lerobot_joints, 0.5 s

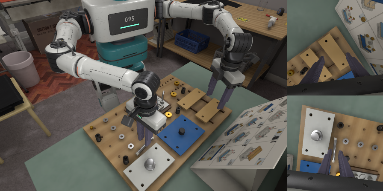R joints 94 23 -93 58 -86 90 -70, 599 -184 69, 0 0 -100, -96 -27 0, 22. L joints 100 18 -99 55 -79 91 -69, 601 164 104, 0 0 -100, 97 -25 0, 72. Torso joints 332. Base. Camera 890 -369 619, -62 38 -69, 51 86 1
{"right_j1.pos": 93.6, "right_j2.pos": 22.5, "right_j3.pos": -92.9, "right_j4.pos": 58.0, "right_j5.pos": -86.3, "right_j6.pos": 90.5, "right_j7.pos": -70.4, "right_grip.pos": 17, "left_j1.pos": 99.7, "left_j2.pos": 18.5, "left_j3.pos": -98.6, "left_j4.pos": 54.5, "left_j5.pos": -79.4, "left_j6.pos": 91.2, "left_j7.pos": -69.3, "left_grip.pos": 56, "t1.pos": 331.5, "forward.pos": 0.0, "left.pos": 0.0, "turn_left.pos": 0.0}

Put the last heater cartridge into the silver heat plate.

{"right_j1.pos": 91.7, "right_j2.pos": 22.2, "right_j3.pos": -93.4, "right_j4.pos": 57.6, "right_j5.pos": -87.1, "right_j6.pos": 88.6, "right_j7.pos": -72.7, "right_grip.pos": 15, "left_j1.pos": 99.8, "left_j2.pos": 18.6, "left_j3.pos": -98.6, "left_j4.pos": 54.8, "left_j5.pos": -79.5, "left_j6.pos": 91.2, "left_j7.pos": -69.3, "left_grip.pos": 56, "t1.pos": 331.5, "forward.pos": 0.0, "left.pos": 0.0, "turn_left.pos": 0.0}
